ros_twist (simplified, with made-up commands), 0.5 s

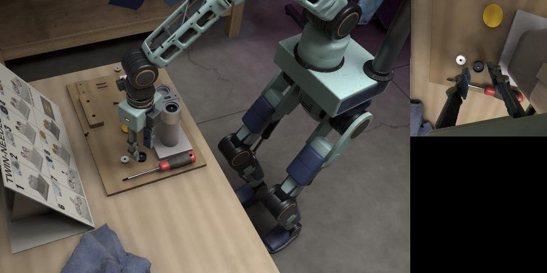R 600 -27 860, 0 0 -100, -94 -35 0, 41. Camera 959 657 1851, -41 -49 -77, -83 55 9

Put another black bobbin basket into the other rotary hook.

twist: {linear: {x: 0.001, y: 0.002, z: -0.031}, angular: {x: 0.00, y: 0.00, z: 0.00}}
gripper: {position: 0.041}
